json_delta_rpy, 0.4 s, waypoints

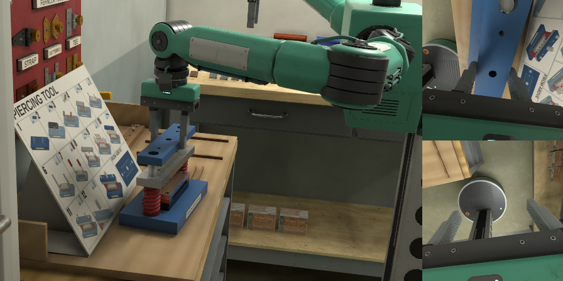R 410 -201 341, 0 0 -100, 0 -100 0, 110. L 504 488 169, 0 0 -100, 100 -9 0, 50. Base. Camera 253 1670 566, 13 -94 -31, -99 -16 6

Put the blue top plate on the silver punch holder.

{"right": {"position": {"x": -0.6, "y": -0.5, "z": 0.0}}, "left": {"position": {"x": -1.0, "y": -1.2, "z": -2.7}, "grip": 0.36}}
